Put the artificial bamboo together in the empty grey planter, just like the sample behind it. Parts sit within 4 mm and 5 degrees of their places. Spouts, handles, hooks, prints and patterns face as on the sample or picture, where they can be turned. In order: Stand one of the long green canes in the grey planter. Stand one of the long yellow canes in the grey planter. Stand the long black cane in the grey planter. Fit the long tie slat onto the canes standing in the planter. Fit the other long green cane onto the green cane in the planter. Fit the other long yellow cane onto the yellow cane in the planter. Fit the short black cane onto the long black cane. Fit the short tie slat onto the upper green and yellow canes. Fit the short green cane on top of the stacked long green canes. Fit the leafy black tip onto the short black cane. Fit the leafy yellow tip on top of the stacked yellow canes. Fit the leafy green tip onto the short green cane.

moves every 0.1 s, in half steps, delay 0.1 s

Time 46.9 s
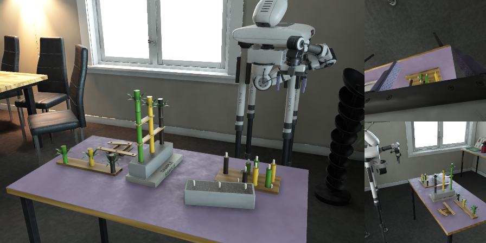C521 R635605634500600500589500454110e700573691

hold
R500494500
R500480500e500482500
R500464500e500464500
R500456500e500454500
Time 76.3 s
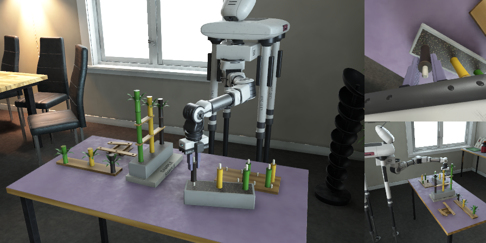C521 R511656531500600500584500554023e572592597

R500532500
R500538500
R500536500
R500532500
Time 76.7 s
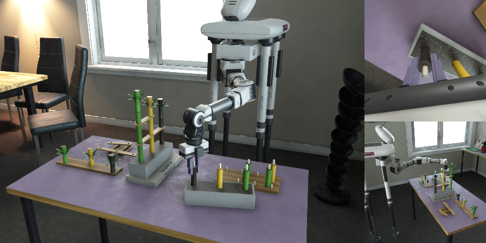C521 R511661531500600500584500554023e572595597

R500534500502500499500
hold
hold
R500526500
R500518500
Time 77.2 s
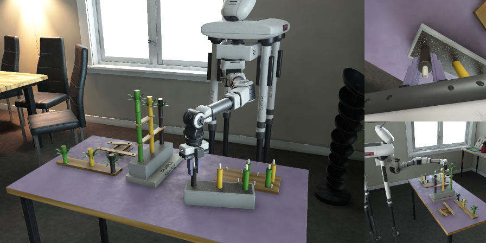C521 R511661531500600500584500554023e571595597

R498510501500500500500
R498504501500500500523
hold
hold
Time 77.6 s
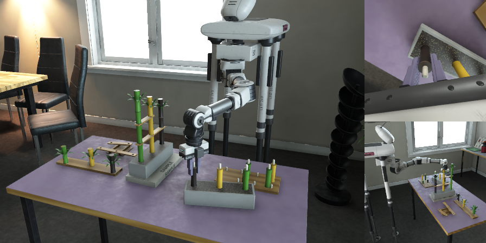C521 R511661531500600500584500554023e572595597

R500502500
hold
hold
hold
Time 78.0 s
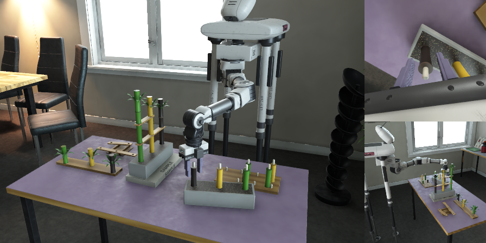C521 R511662531500600500584500554046e572595597

hold
R500488500
R500474500
R498450505
R498430514
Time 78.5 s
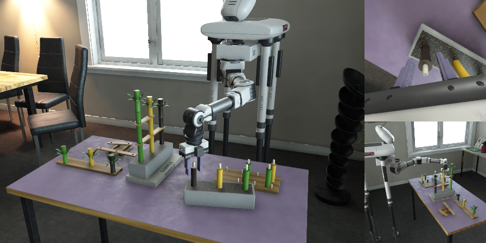C521 R511659531500600500584500554046e572594597

R501414533500496500500
R501410551500494500500
R500412565500492500500
R499418572502490499494
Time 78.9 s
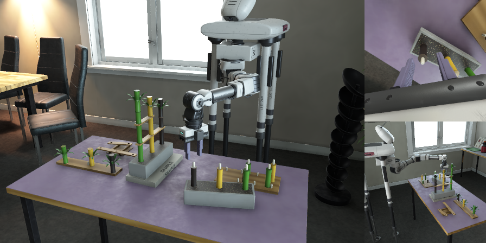C521 R511643537500600499583500556046e578584598

R500422579503490501500
R500426583503490501500
R501428585502490499500
R499428586500490500500
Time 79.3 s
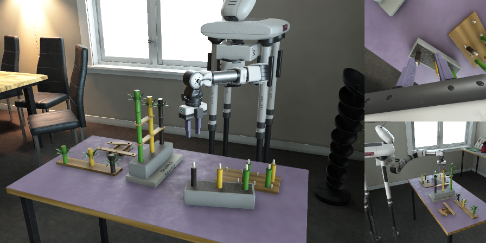C521 R511626553500600500579500561040e587574602

R499426586500490500500
R501426585503488501500
R500428583503488501500
R500430583502490499500e517474516
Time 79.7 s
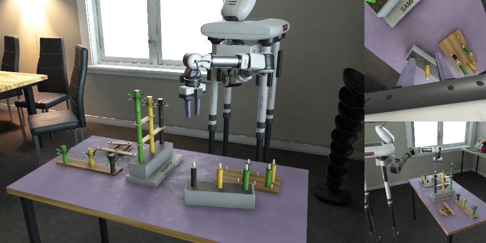C521 R511611570500600499574501567040e593563607

R499436577502492499500e511490508
R500444565503490501500e508490507
R499460547503490501500
R499474530500492500500
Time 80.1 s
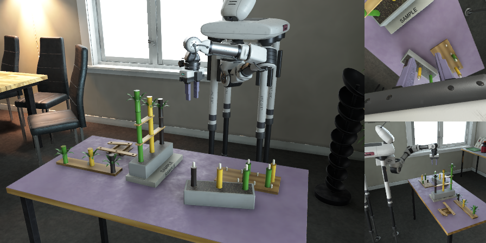C521 R511598586500600500569500572040e596559610

R500490513
hold
hold
hold
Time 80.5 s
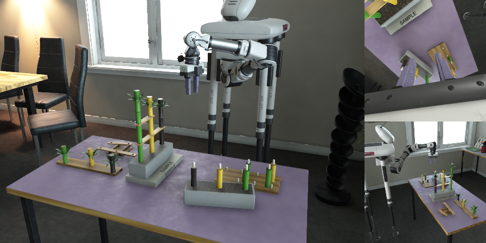C521 R511594590500600499566500575040e597557611

B499499500
B497495500
B494490500
B490483500
B487478500
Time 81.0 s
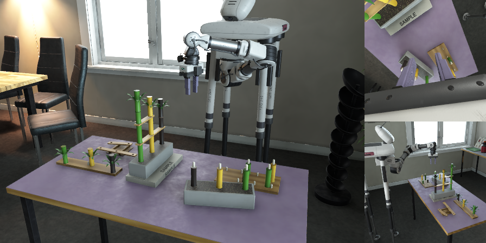C521 R510594592500600500566500575040e596557613

B485473500
B482468500
B480464500
B478461500
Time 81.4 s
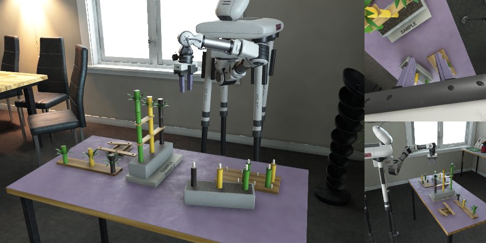C521 R503594602500600500566500575040e589557624

B477459500
B476457500
B475456500
B475456500
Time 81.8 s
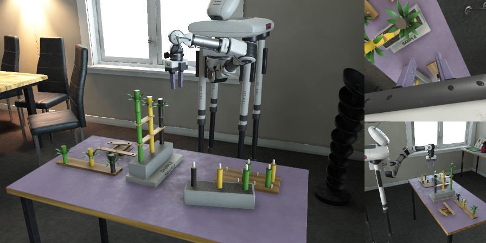C521 R493594618500600500566500575040e578557640

B475457500
B476458500
B478460500
B480463500
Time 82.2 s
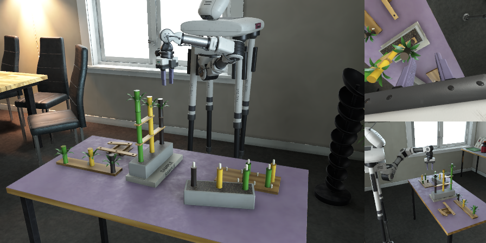C521 R481594636500600500566500575040e566557657

B481467500
B483471500
B486475500
B489481500
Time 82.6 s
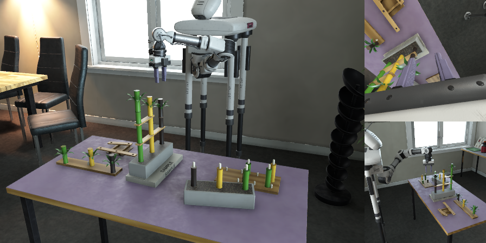C521 R472594649500600500566500575040e557557671

R499500498 B492486500
B496492500
hold
hold
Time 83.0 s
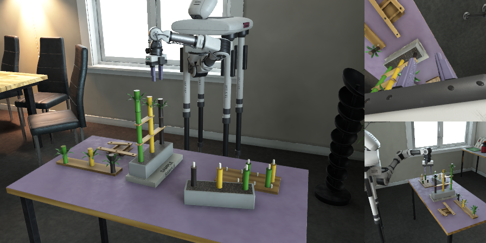C521 R468594656500600499566500575040e553557677

hold
hold
hold
hold
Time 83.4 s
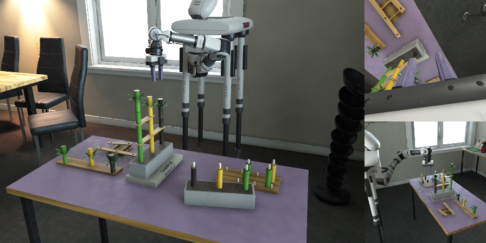C521 R468594655500600500566500575040e553557677

hold
R492508497500498500500
R481520494500494500500
R464540487500492500500
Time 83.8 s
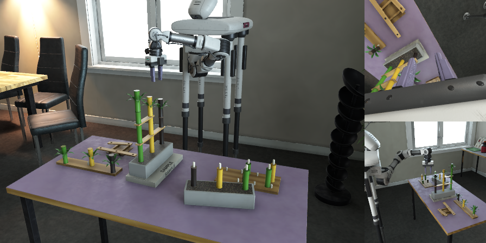C521 R467595655500600500566500575040e553557676

R449558479500492500500
R435574475500492500500
R428582474500492500500
R425584471500492500500
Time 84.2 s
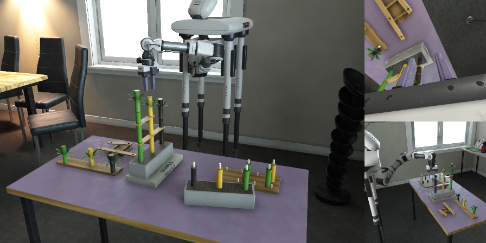C521 R456608651500600500561500579040e544561672

R425584471500490500500
R425584471498490501500
R425584471498490501500
R425586471498490501500
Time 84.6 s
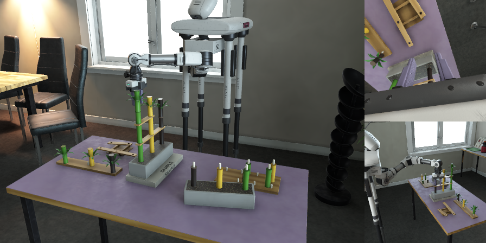C521 R440625645501600500556499583040e529570667

R427588472499490503500
R429588471499490503500
R430590473498492501500
R434592475500492500500
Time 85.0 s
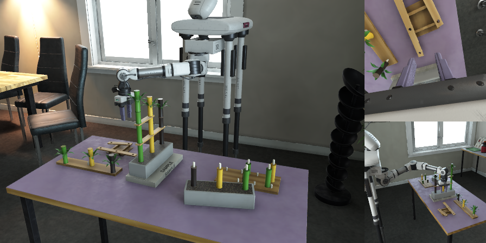C521 R425644639500600500549499587040e514580665

R439594477498492501500
R452592480498490501500
R463584485498492501500
R477562489498492501500
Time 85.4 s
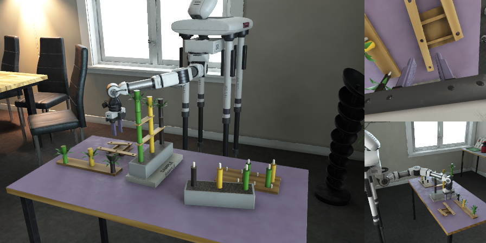C521 R414663635501600500544499590040e498592667

R488540495498494501500
R497518499501496502500
hold
hold
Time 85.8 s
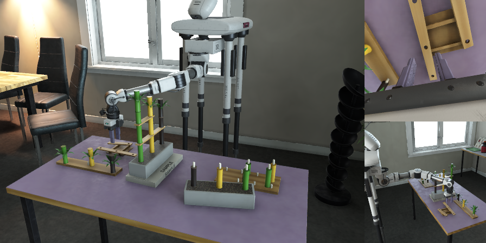C521 R411670634500600500541500591040e493598669

hold
R500508500
R498522501
R496542502
R496554502
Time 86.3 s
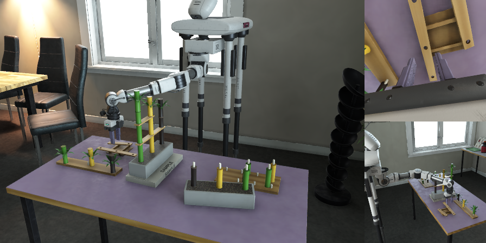C521 R411672634500600501541500591040e494599669

R499558503
R499552503
R497540504
R497526504
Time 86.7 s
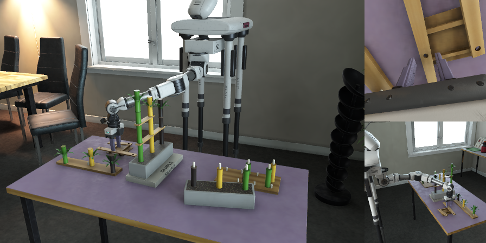C521 R411683635500600501541499591040e492605670

R500512500
hold
hold
R500500500498500501460
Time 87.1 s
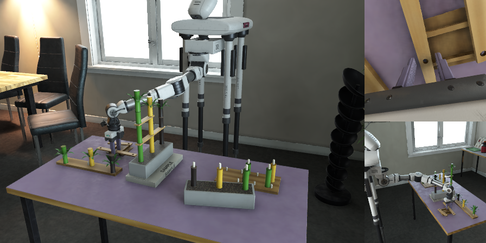C521 R411687635500600501541500591040e491607670

hold
hold
hold
hold
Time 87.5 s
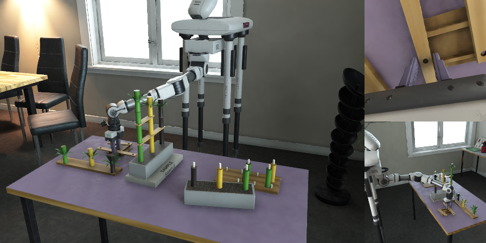C521 R411687635500600500541500591025e492606670

hold
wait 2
R500488500
R500472500
R504448503
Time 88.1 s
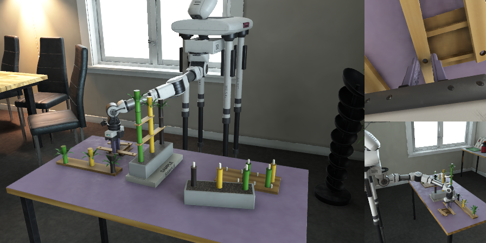C521 R411685635500600500541500591024e492606670

R511430508
R531422520502498499500
R552428536
R573446550502496499500
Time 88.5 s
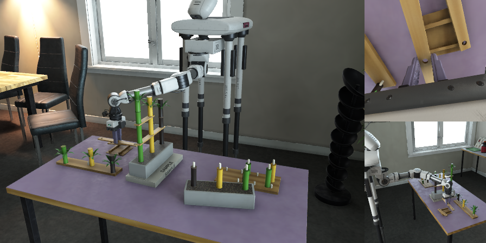C521 R415671638500600500540500592024e497598667

R584462558500496500500
R591476564502496499500
R593482565502496499500
R595488564502494499500
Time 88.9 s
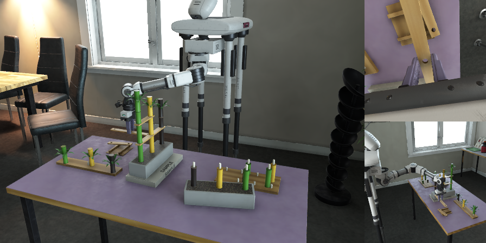C521 R432664650500600500538501593024e518589663

R596490561
R600490555502496499500
R601486549502494499500
R605484543502494499500
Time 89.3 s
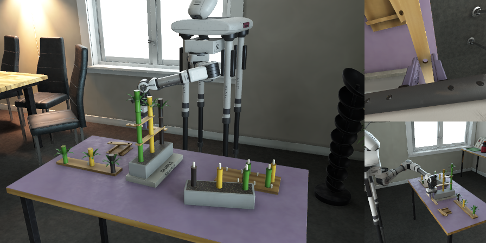C521 R452661662500600499535501594024e538583664

R607482538502496499500
R609480530502496499500
R610476522502494499500
R610474514
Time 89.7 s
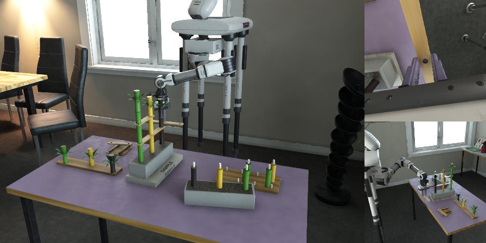C521 R475657669500600500531500595024e560578671

R612472508500496500500
R610470505500496500500
R609470503502494499500
R599474501501494497500
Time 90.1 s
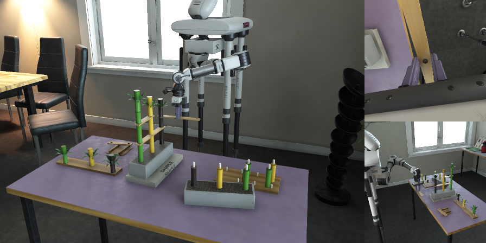C521 R497651671499600500528500596024e582573686

R588478500
R563484500500496500500
R539490502
R518496500
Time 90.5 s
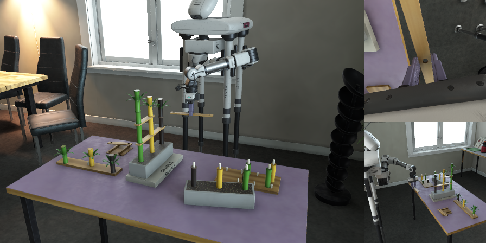C521 R513647671499600500525500597024e596571701

hold
hold
hold
hold
B503503500
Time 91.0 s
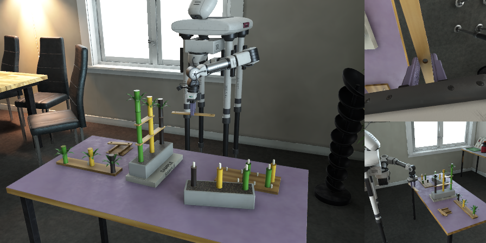C521 R515647671500600500525500597024e598571703

B507509500
B513516500
B518522500
B523528500
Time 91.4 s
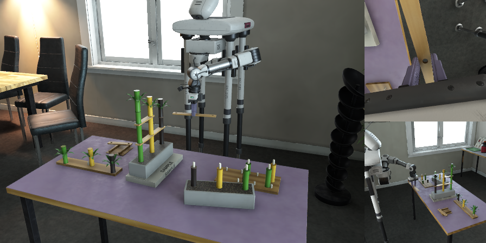C521 R517646666500600500525500597024e599571700

R500500500 B527533500
B531537500
B534540500
B535542500
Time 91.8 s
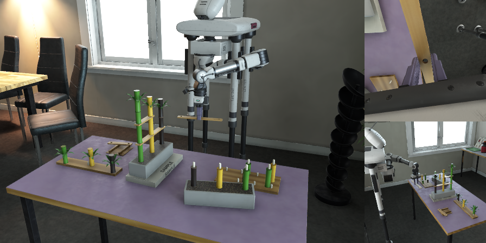C521 R524646649500600500525500597024e606571684

B535542500
B535542500
B535542501
B533540501
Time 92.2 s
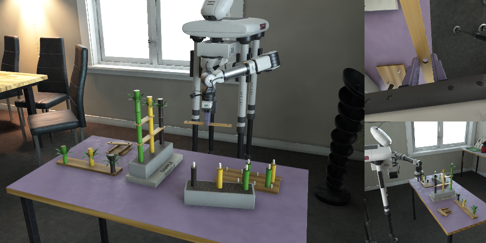C521 R533646628500600500525500597024e615571663

B531537500
B527532500
B523528500
B518522500
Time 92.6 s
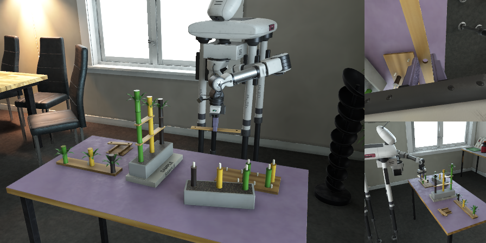C521 R541647610500600500524500597024e623571644

B514516500
B508509500
hold
hold
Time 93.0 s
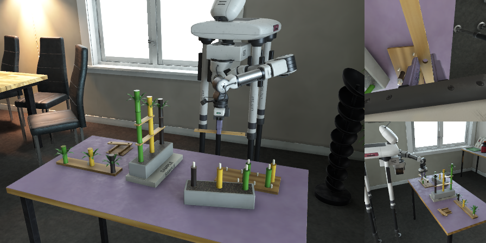C521 R544647603500600500525500597024e627571636

R500498491
R498498474500498500500
R497496450
R493494429500496500500
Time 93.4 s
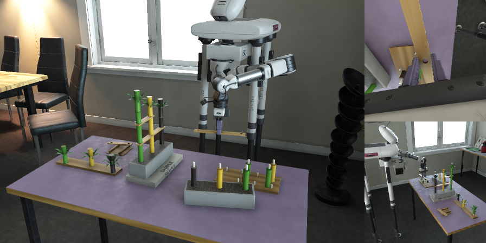C521 R544646600500600500524500597024e627571635

R492492410
R492492396499498498500
R492490392497498499500
R492490392498496501500
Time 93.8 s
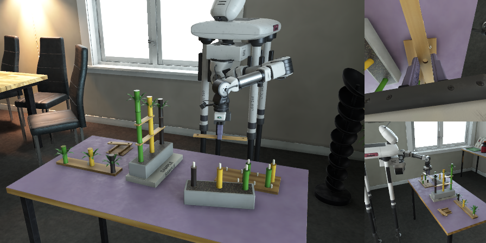C521 R542645580500600501522499598024e621573627

R492490392
R491490390500496500500
R491490390
R492490392497496499500
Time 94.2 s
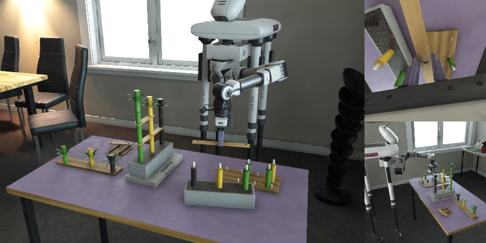C521 R541642558500600501519499598024e611575617

R492490392
R491490390497496499500
R491492390
R490492393
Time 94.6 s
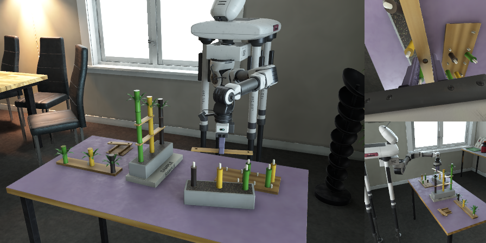C521 R539640535500600501517500599024e597578607

R492492401498498501500
R493492416498496501500
R496494439
R497496463499498498500
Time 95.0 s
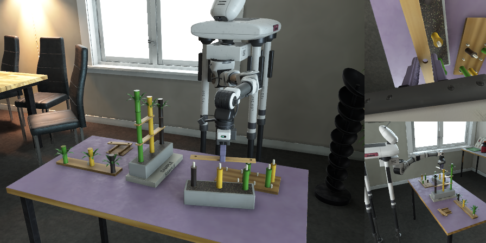C521 R537639516499600501515500599024e578583599

R500498482
hold
hold
hold
hold
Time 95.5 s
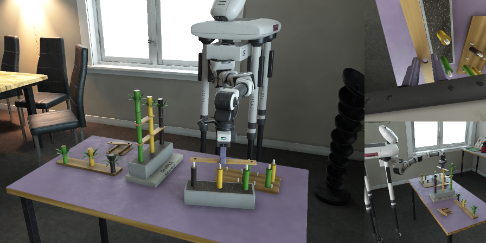C521 R537639513500600500515500599024e570584597

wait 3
R499502512499498498500
R499508525
R500514545499498498500
R500520558499500498500
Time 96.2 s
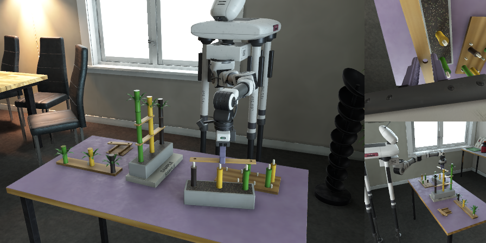C521 R537639515501600500514500599024e574583598

R500528556501500497500
R499534543501498497500
R500532522
R499526507
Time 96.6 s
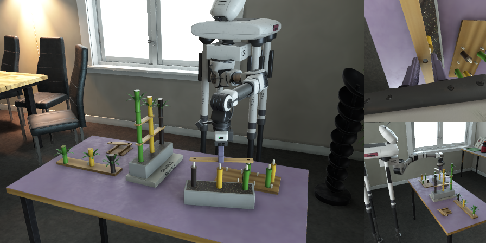C521 R537645526503600499513501599024e586582601

R500522500
R500522500
R502524499
R502526499
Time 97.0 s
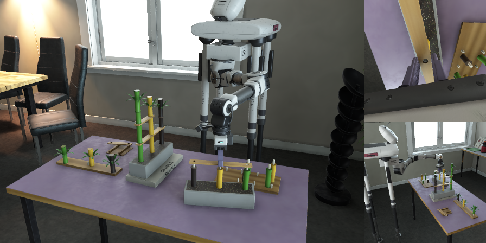C521 R537649527502600499513500599025e587585601

R502524499
R502528499
hold
R502530499
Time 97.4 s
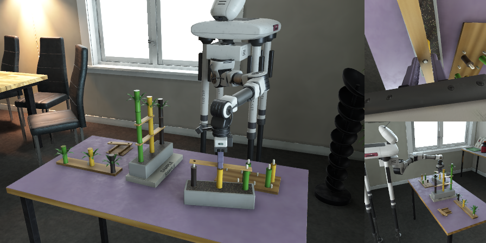C521 R537651527502600499513501599024e587586601

hold
hold
R502534499
R502536499
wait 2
R502526499
R502516499
R500506500
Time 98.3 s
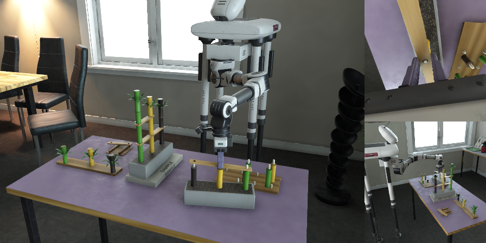C521 R537651527503600499513501599024e587586601

R500498500502498499500
R502496499502484499500
R502496499499468498500
R500498500499460498500
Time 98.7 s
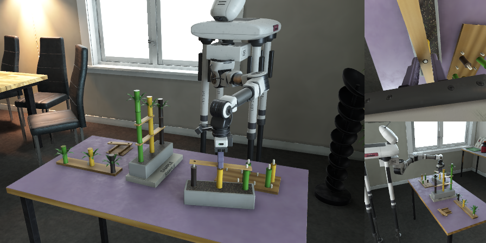C521 R537650527503600500506500600024e587585601

R501500502500458500500
R500500500498458501500
R500500500498458501500
R500500500498458501500
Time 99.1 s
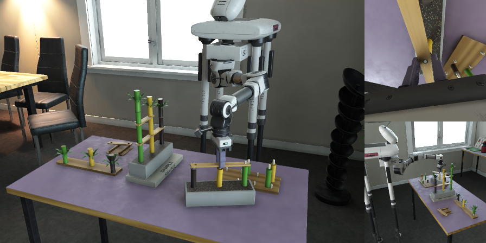C521 R537650527503600500476501597024e586584601

R500500500500458500500
R499498498500458500500
R497498499498458501500
R499500503500456500500
